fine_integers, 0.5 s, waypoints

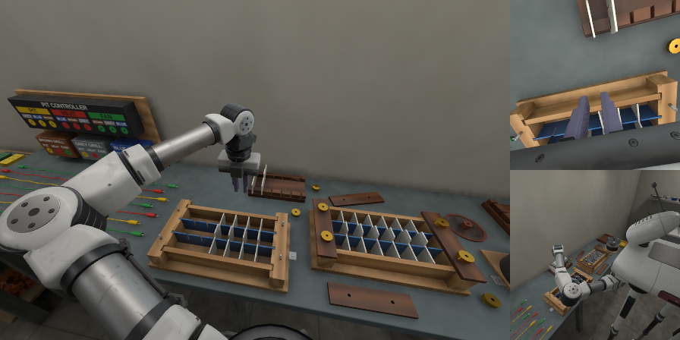R 671 141 991, -1 0 -100, 2 -100 0, 18. Base. Camera 254 16 1409, 77 15 -63, 19 -98 0
67091,14084,99059,31412,341,-110,1805,0,0,0

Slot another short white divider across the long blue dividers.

82059,8965,97500,31433,341,4,1806,6,-22,-1
